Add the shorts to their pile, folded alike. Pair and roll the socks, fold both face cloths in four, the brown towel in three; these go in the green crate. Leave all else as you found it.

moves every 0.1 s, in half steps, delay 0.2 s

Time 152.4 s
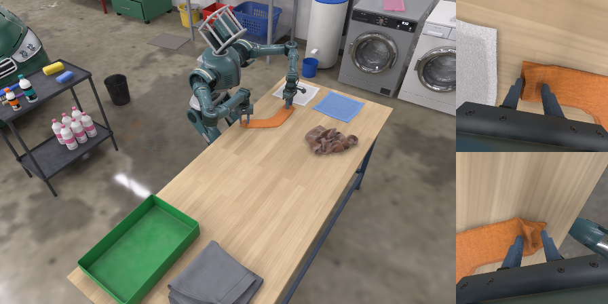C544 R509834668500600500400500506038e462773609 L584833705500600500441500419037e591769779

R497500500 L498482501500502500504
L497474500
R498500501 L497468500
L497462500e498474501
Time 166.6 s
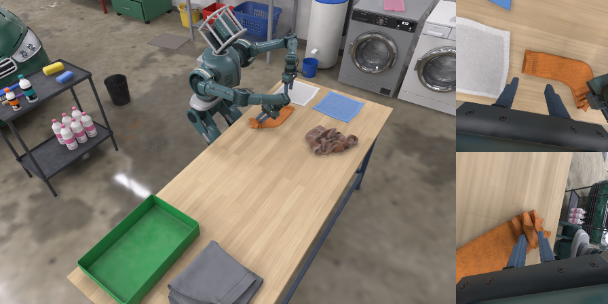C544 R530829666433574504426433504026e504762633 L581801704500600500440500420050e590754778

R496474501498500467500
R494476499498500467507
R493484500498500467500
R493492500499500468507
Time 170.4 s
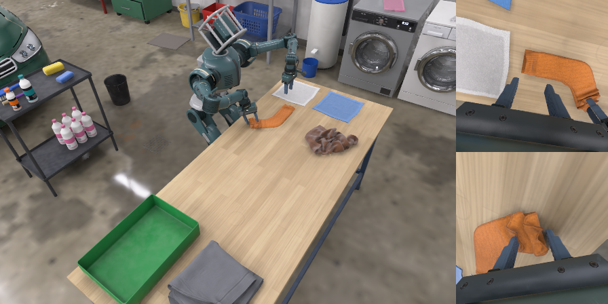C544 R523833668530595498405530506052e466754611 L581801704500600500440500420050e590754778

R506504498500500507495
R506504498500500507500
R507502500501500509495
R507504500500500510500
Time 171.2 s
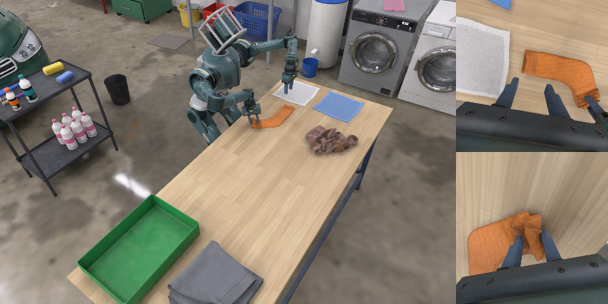C544 R525835667519598498402519506033e471753613 L581801704500600500440500420050e590754778

R506502498500500510495
R504502499500500510500
R504504499501500512495
R506504498501500509500
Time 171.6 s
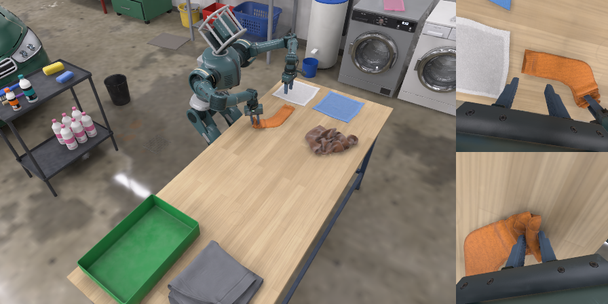C544 R527835667512599499401512506024e475753614 L581801704500600500440500420050e590754778

R504504499500500510494
R504504499500500510500
R504504499501500512500
hold
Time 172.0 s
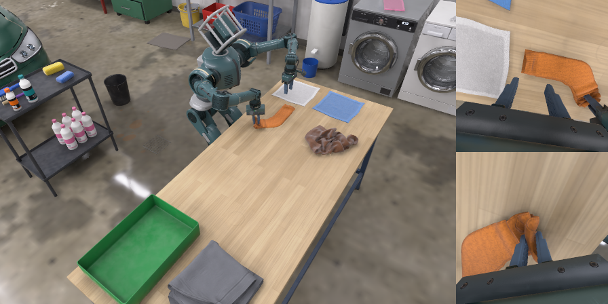C544 R528835667505600499400505506014e478753616 L581801704500600500440500420050e590754778

hold
hold
hold
L500500500
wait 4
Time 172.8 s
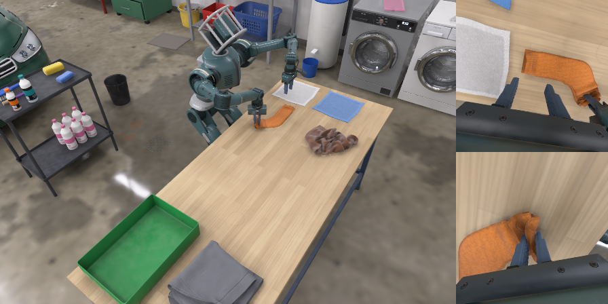C544 R528835667500600500400500506014e480753617 L580801704500600500440500420050e590754778

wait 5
R502504499501500504497
R502502499501500509495
R503500500501500512500
R500498500502500516500e518494511
R500496500501500522500
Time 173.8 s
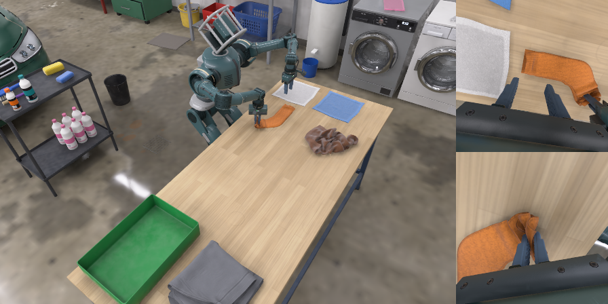C544 R529835667496600500400496506009e481753617 L581801704500600500440500420050e590754778

R503494500500500527500
R503494500502500530500
R503494500502500533500
R503494500503500535500
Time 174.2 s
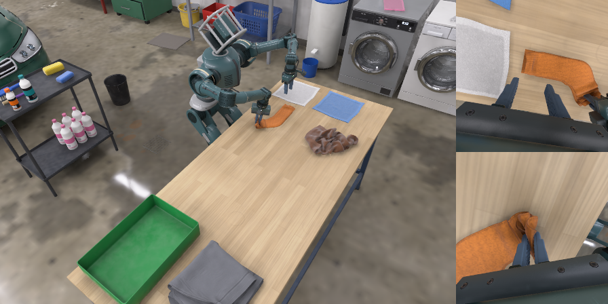C544 R529833667478598501403478506009e486752620 L581801704500600500440500420050e590754778

R504496502502500533500
R506498501501500532500
R504498499501500532500
R504498499502500530500
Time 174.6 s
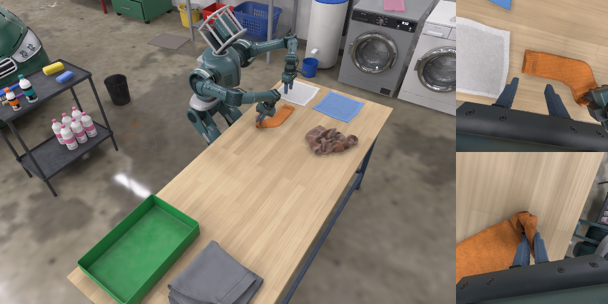C544 R530832668452588503413452506009e497757627 L580801704500600500440500420050e590754778

R504500502504500529500
R504500502502500526500
R504500499501500524500
R504500499501500524500
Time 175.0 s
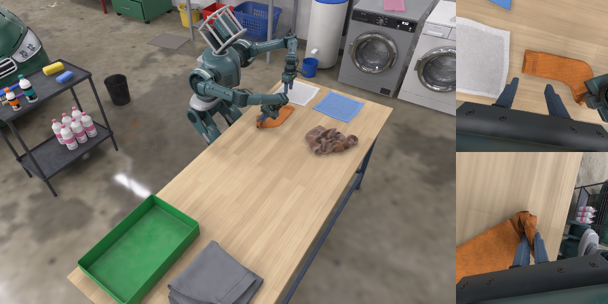C544 R531832668436576505424436505009e503761632 L581801704500600500440500420050e590754778

R504500499501500522500
hold
hold
R500500500500500500500
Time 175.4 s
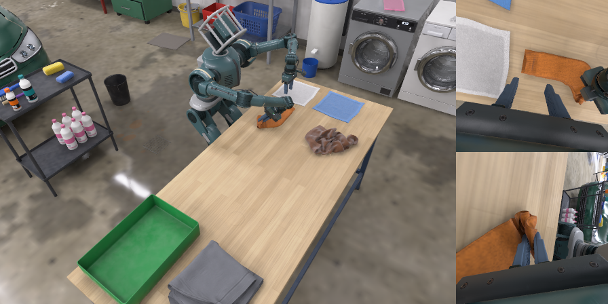C544 R532832668424565505435424504009e509767638 L581801704500600500440500420050e590754778

hold
hold
R506500501500498500503
R510498500500498497508
R514498499499500496500
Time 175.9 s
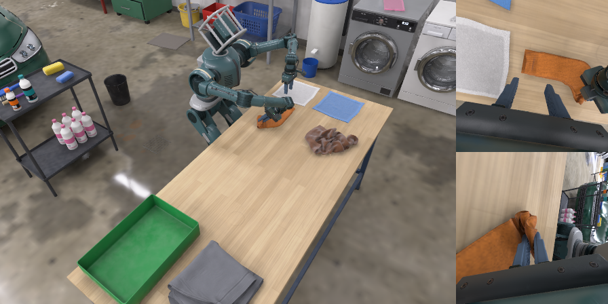C544 R532832668424565505436424504009e509767639 L581801704500600500440500420050e590754778

R519498499498500494503
R523500498500500493500
R526500498499500488500
R532500499499500486500
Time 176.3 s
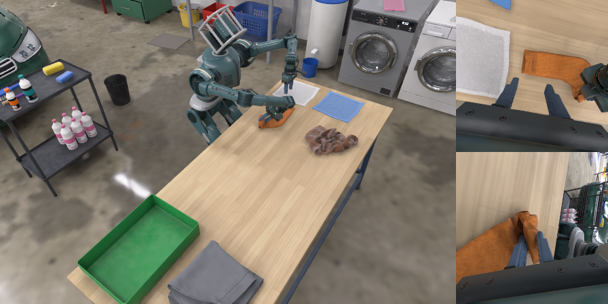C544 R535831668425567504434425504019e510767640 L580801704500600500440500420050e590754778

R533498498500500483506
R526496498499500481500
R516492498499500476508
R509482499498500470500e473454470
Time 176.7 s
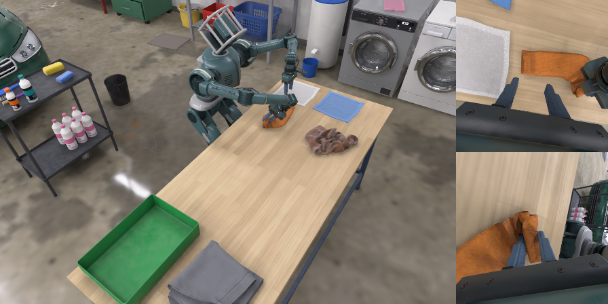C544 R541831667432574504427432504025e511766642 L581801704500600500440500420050e590754778

R506470498497500465508
R503468500497500462500
R501472502498500464508
R494478502500500466500
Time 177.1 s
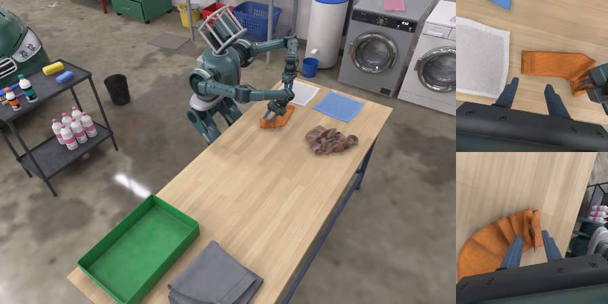C544 R544827667450586503414450505041e506757636 L581801704500600500440500420050e590754778

R488484501498500467507
R478488501498500467500
R473490500498500467506
R468494501498500470500
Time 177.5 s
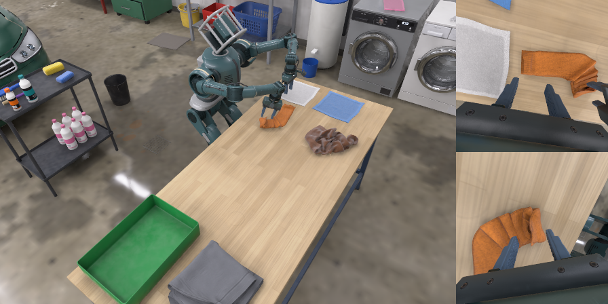C544 R543823667475597501403475505056e495749628 L581801704500600500440500420050e590754778

R470496502498500474500
R480498503499500486500
R493500500501500494500
hold
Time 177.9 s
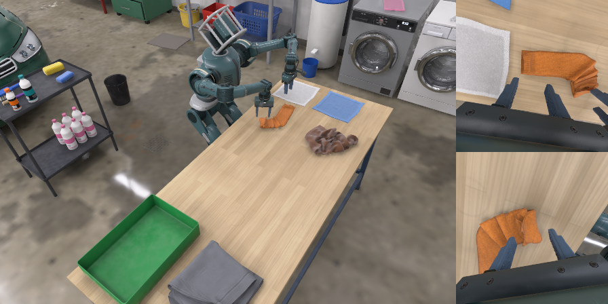C544 R537821667498600500400498506062e483745620 L580801704500600500440500420050e590754778

hold
R502502499499500496500 L498512494500502500496
R503502500499500488503 L496526488500502500492
R504504499498500484500 L497534485500504500500
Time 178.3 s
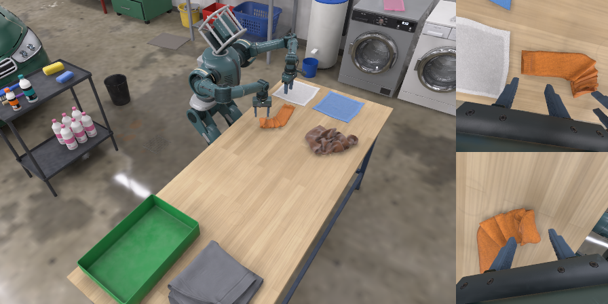C544 R536821668500600500400500506062e481745620 L581801704500600500440500420050e590754778

R504506499498500484500e486494495 L495536484500504500495
R506510501500500483500 L495540484500504500500
R506512501500500480504 L494542482500504500495
R503516500499500481500 L494542482498504501500
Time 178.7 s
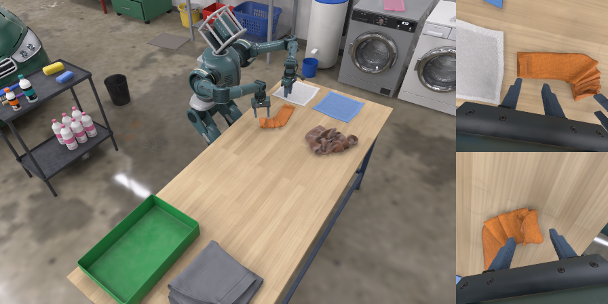C544 R537822667510599499401510506065e478745618 L580808701500600500438500421037e590757775

R503518500497500480500 L494540482500504500495
R504522499499500481500 L495540484500504500500
R502526499500500483500 L495538484500504500497
R500530500499500486500 L495534484500504500500
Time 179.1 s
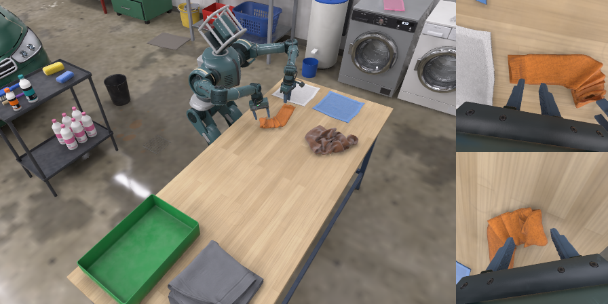C544 R538825668525597498403525506069e475746617 L579817697500600500436500423027e591761771

R500530500499500488500 L496528488
R501520502500500493500 L497518492
hold
L500500500
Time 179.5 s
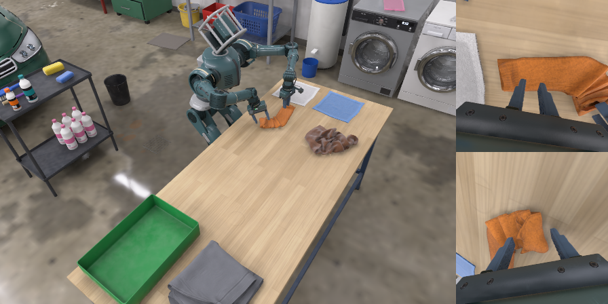C544 R538831668535594498407535505069e474751615 L578824694500600500434500425024e591765767

hold
R500500500500500500496
R502502499500500503500
R504504499501500504492
R506504498499500506500
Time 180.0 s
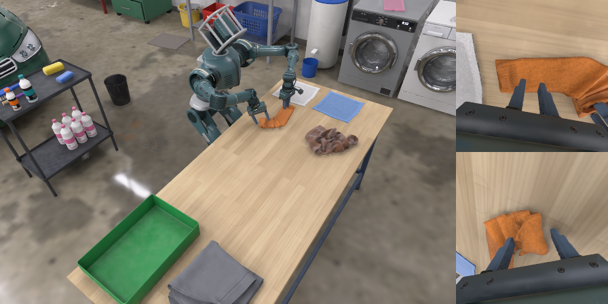C544 R538832668537593498407537505068e474752614 L578825693500600500434500425024e591765767

R506504498500500507495e514494509
R506504498500500507500e509490506
R507504500502500506495 Le499490498
R506504501502500506500
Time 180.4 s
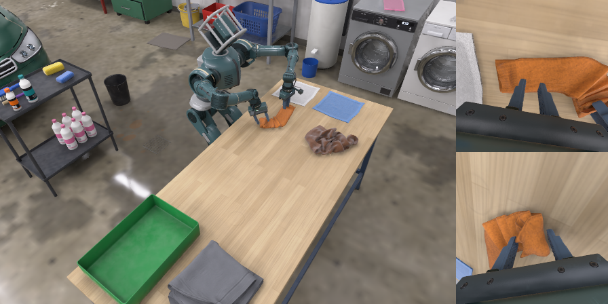C544 R539833667533595498406533505055e476751615 L578825693500600500434500425024e591765767

R504502499499500506494
R504504499499500508500
R507504500500500510496
R507504500501500509500
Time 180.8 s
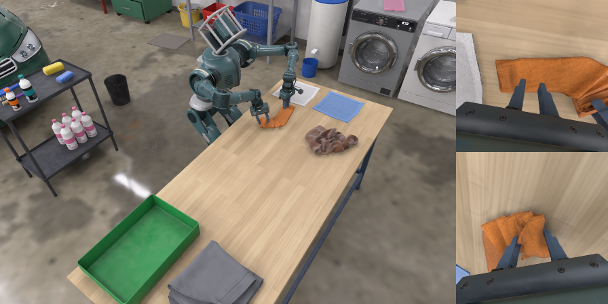C544 R540834667527596498404527505044e479750617 L578825693500600500434500425024e591764767

R504504499501500509495
R504504499500500510500
R506504501500500510494
R506502501500500510500
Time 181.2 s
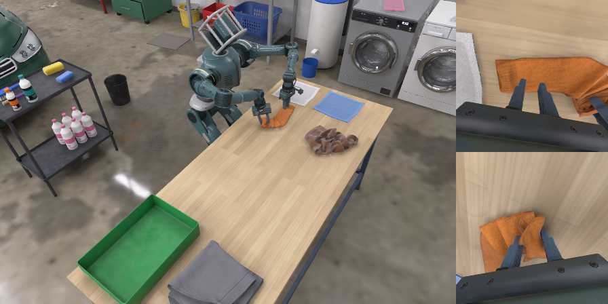C544 R541835667521598499402521506035e481751618 L578825693500600500434500425024e591764767

R504502499500502510495
R506500498501502512500
R506500498501500512494
R504500499500500510500
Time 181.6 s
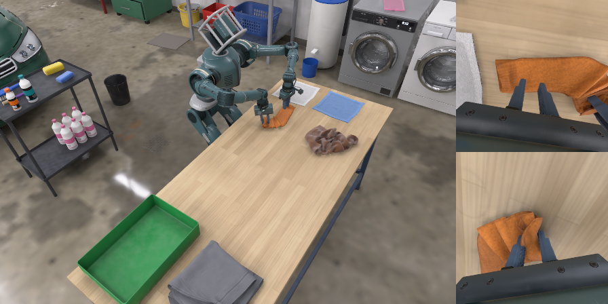C544 R542835667514599499401514506024e485751620 L578825693500600500434500425024e591764767

R504502499500500510494
R504502499501500512500
R506500501503500510500
R503500500502500506500
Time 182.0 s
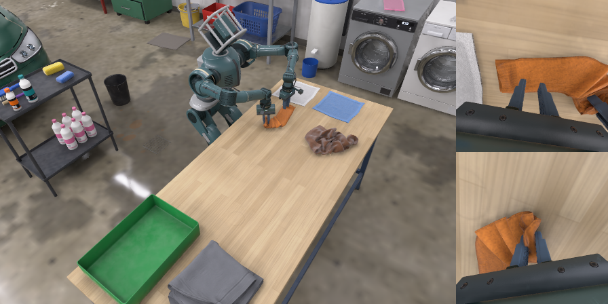C544 R544835667505600499400506506013e488752621 L578825693500600500434500425024e591764767

hold
hold
hold
R500498500500500500497 L498508501
R498498501500500500495 L497518502
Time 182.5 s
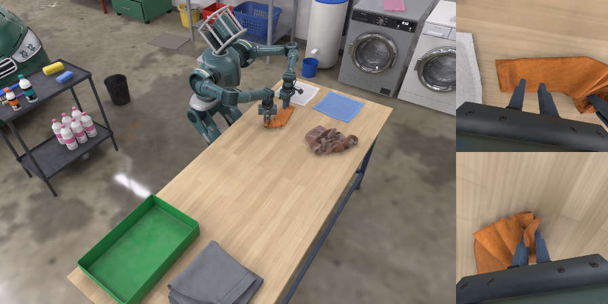C544 R544835667500600500400500506013e489753622 L578825693500600500434500425024e591764767

R498496501500498500504 L495526504
R498496501500498500504 L494528505
R498496501 L494524505
R497496500 L495520504
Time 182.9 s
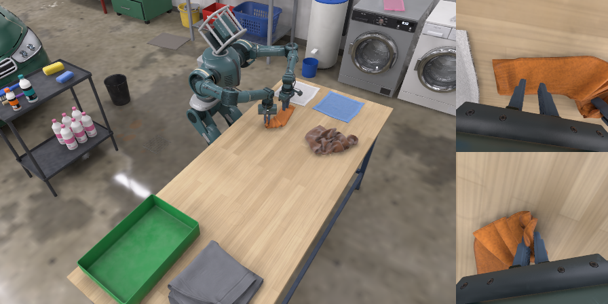C544 R544835667500600500400500506009e489752622 L577829694500600500434500425024e591766767

L498512501
hold
hold
hold
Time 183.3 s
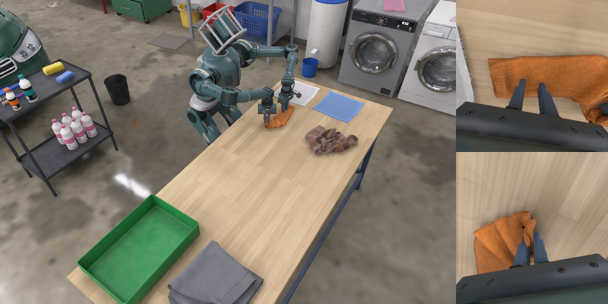C544 R543834667500600500400500506008e489752622 L576833695500600500434500425024e591768767

hold
L500502500
hold
L500502500
L500502500
hold
L500504500
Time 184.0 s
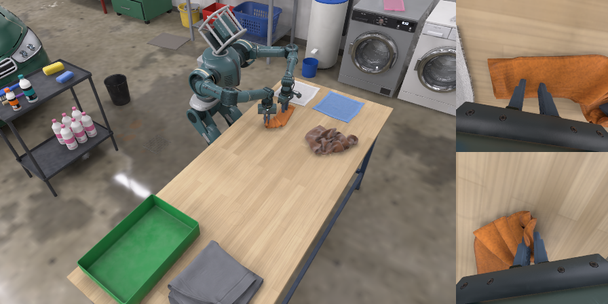C544 R543834667500600500400500506008e489752622 L576833694500600500434500425024e591768767

hold
L500502500
L500502500
hold
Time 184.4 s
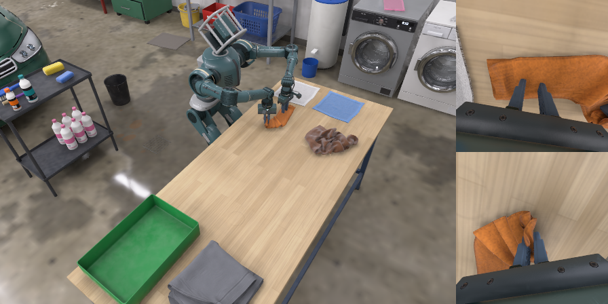C544 R543834667500600500400500506008e489752622 L576834694500600500434500425024e591768767

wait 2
L500502500
hold
L500502500
L500502500
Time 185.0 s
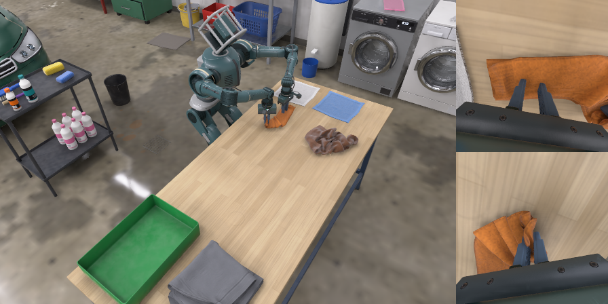C544 R543834667500600500400500506008e489752622 L576834694500600500434500425024e591769767

hold
L500504500
hold
hold
hold
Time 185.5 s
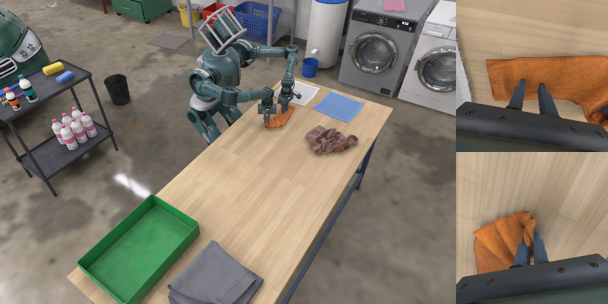C544 R543834667500600500400500506008e489752622 L576835695500600500434500425024e591769767

R493500500
R484500502
R481498501
R482498503498500501500
R484500502
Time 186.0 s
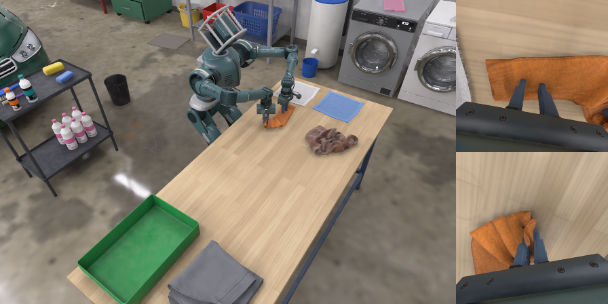C544 R541834667500600500400500506008e488752622 L576835694500600500434500425024e591769767

R483500500
R490500500
R496500501
hold
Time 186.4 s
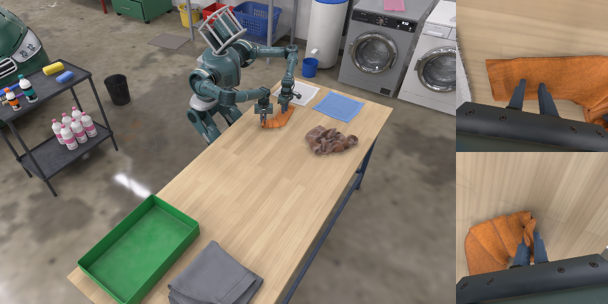C544 R538834668500600499400500506008e486751621 L576835694500600500434500425024e591769767

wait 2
L502502503
L504502509
L507502512
L507502512
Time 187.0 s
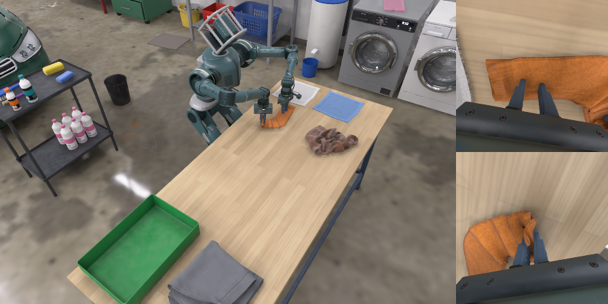C544 R537834668500600499400500506008e486751620 L576835695500600500434500425024e591769767

L507502512
L507502512
L508502511
L508502511
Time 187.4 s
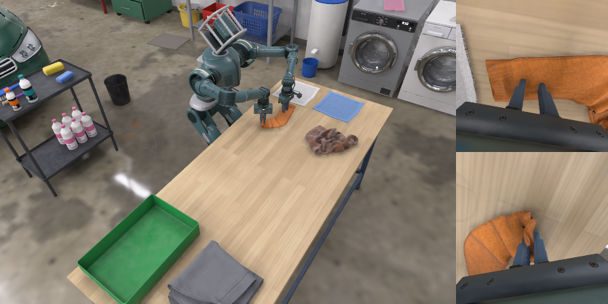C544 R538834668500600499400500506008e486751620 L577835697500600500434500425024e591769770

L508502511
L505502511
L505502506
L502502503
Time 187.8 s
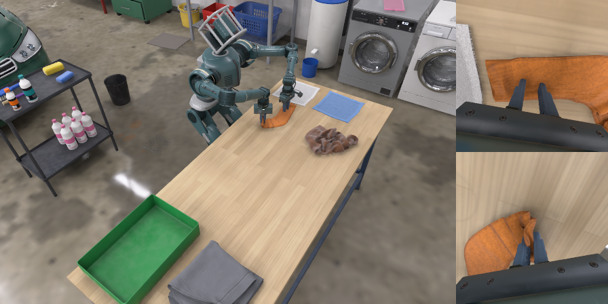C544 R538834668500600499400500506008e486751621 L579835700500600500434500425024e591769773

hold
hold
R502498499501500504500 L500494500
R502496499500498507500e511496509 L501486502
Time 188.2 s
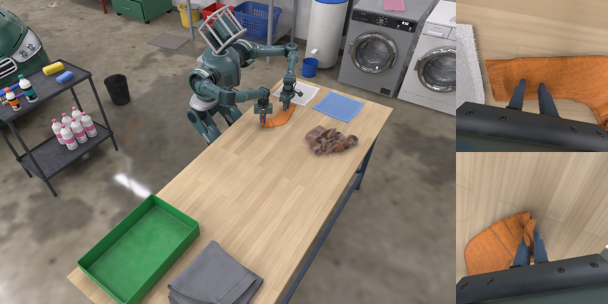C544 R538834668500600499400500506008e486751621 L579835701500600500434500425024e591769774

R501496502500496510500 L501480502
R503496500501496512500 L500478500
R502496499501496512500 L500474500
R503496500501496512500 L504472502
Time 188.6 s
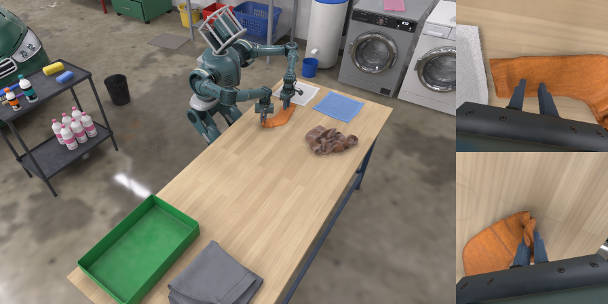C544 R538833668494600499400494504008e487750622 L580832701500600500434500425024e591768774

R503496500500496517500 L504468505
R506494501501494524500 L505468506500498500504
R507494500498492528500 L510466510
R507492500498492531500 L513464515500496500506
